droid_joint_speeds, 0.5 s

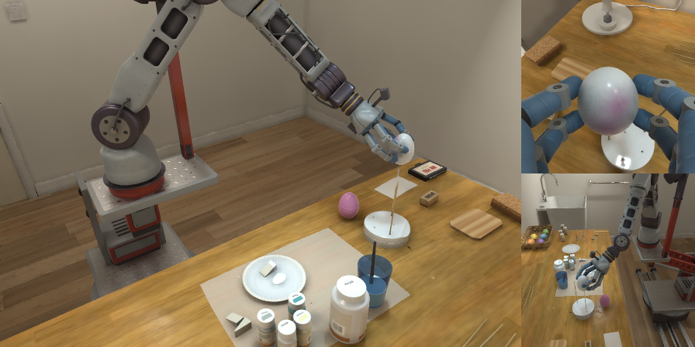R joints -59 33 105 73 -26 38, 753 560 1006, 72 38 -59, 47 -88 1, 42, tips 18 -29 146, 18 29 146, -18 30 146, -18 -30 146. Torso joints 393. Base. Camera 1319 -180 1460, -74 43 -51, 53 85 -5

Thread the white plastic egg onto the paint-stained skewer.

[0.00, 0.02, 0.00, -0.04, -0.01, 0.04, 0.78, 0.000, 0.000, 0.000, 0.000, 0.000, 0.000, 0.000, 0.000, 0.000, 0.000, 0.000, 0.000, 0.000, 0.000, 0.000, 0.000]
